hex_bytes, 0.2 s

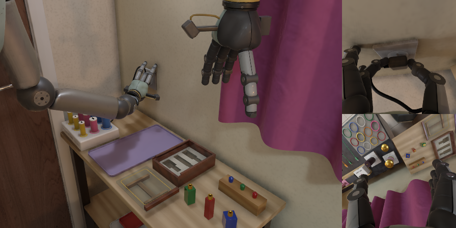R 113 221 511, 0 100 0, -27 0 96, 126, tips 0 -75 145, 23 74 147, 0 74 147, -23 74 147. L -104 485 1214, 26 -1 97, -21 97 7, 36, tips 0 26 145, 23 -82 143, 0 -28 147, -23 -78 145. Base. Camera 673, 0 47 88, 100 0 0

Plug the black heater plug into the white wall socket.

8037FC7FF80080080000080080080080080080080080080080080080081D7F4833800800800D988006DA7388007FA7F880097A68C8007F97FD800800800
